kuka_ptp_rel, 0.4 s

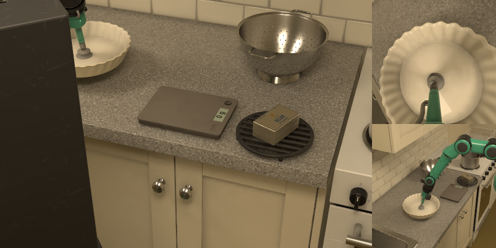R joints 33 61 13 75 0 13 -136, 545 -309 47, 26 -17 -95, -94 -24 -22, 0. Torso joints 937. Camera -917 58 857, 75 -34 -57, -42 -91 -1

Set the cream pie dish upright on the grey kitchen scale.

PTP_REL {A1 2.09, A2 -4.11, A3 0.90, A4 4.07, A5 -0.09, A6 -0.78, A7 0.15}
